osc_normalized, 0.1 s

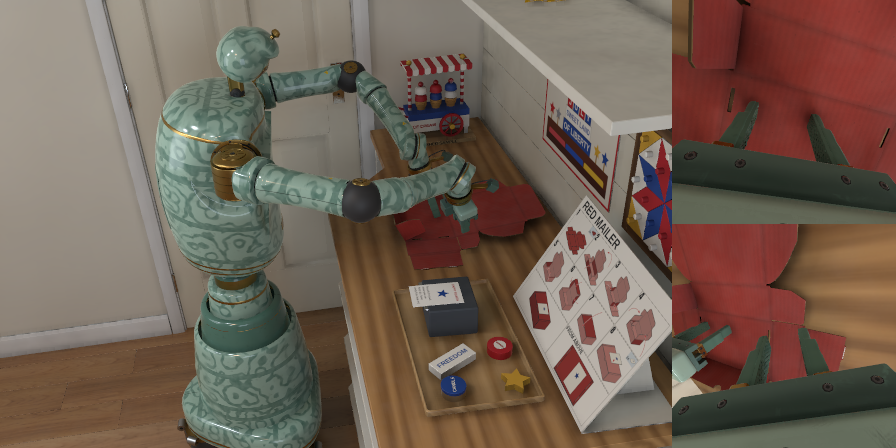R 624 -160 92, 16 41 -90, 26 -90 -36, 35. L 593 51 17, 28 0 -96, 1 -100 0, 61. Base. Camera 266 -1676 1072, 2 85 -53, 99 -7 -8

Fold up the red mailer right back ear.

[0.070, -0.023, -0.067, 0.010, 0.041, -0.116, 0.36, 0.000, 0.000, 0.000, 0.000, 0.000, 0.000, -0.14, 0.000, 0.000, 0.000]
